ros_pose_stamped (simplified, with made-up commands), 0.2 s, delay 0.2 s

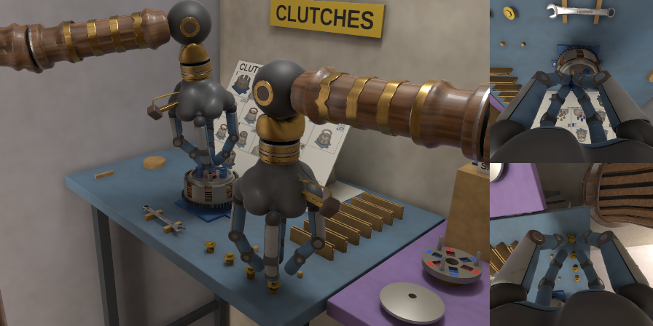R 403 65 877, 0 0 -100, -63 77 0, 29, tips 0 -24 179, 25 0 179, 0 25 179, -24 0 179. L 500 364 944, 16 2 -99, -73 67 -11, 12, tips 0 16 178, 16 1 178, 1 -16 177, -15 0 177. Base. Camera -71 -396 1307, 62 70 -36, 75 -66 1
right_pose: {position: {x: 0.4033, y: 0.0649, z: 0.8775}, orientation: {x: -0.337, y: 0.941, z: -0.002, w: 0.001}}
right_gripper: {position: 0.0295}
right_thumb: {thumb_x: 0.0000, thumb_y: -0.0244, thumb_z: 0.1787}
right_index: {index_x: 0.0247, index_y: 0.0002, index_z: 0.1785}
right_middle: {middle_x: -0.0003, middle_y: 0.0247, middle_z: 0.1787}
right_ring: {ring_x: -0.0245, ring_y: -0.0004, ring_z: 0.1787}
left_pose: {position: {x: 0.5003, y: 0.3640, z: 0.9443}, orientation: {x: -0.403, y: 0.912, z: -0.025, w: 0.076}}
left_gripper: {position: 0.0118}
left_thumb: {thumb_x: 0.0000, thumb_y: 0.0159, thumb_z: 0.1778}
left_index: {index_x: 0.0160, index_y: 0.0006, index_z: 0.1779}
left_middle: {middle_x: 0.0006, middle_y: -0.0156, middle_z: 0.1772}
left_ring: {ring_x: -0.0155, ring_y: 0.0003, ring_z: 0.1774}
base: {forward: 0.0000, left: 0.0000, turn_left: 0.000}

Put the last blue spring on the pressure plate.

right_pose: {position: {x: 0.4022, y: 0.0649, z: 0.8703}, orientation: {x: -0.341, y: 0.940, z: -0.004, w: -0.004}}
right_gripper: {position: 0.0299}
right_thumb: {thumb_x: 0.0000, thumb_y: -0.0243, thumb_z: 0.1787}
right_index: {index_x: 0.0249, index_y: 0.0002, index_z: 0.1785}
right_middle: {middle_x: -0.0003, middle_y: 0.0252, middle_z: 0.1787}
right_ring: {ring_x: -0.0246, ring_y: -0.0004, ring_z: 0.1787}
left_pose: {position: {x: 0.5011, y: 0.3643, z: 0.9373}, orientation: {x: -0.399, y: 0.914, z: -0.027, w: 0.073}}
left_gripper: {position: 0.0000}
left_thumb: {thumb_x: 0.0000, thumb_y: 0.0048, thumb_z: 0.1716}
left_index: {index_x: 0.0009, index_y: 0.0022, index_z: 0.1695}
left_middle: {middle_x: 0.0003, middle_y: -0.0021, middle_z: 0.1701}
left_ring: {ring_x: -0.0023, ring_y: -0.0002, ring_z: 0.1702}
base: {forward: 0.0000, left: 0.0000, turn_left: -0.001}
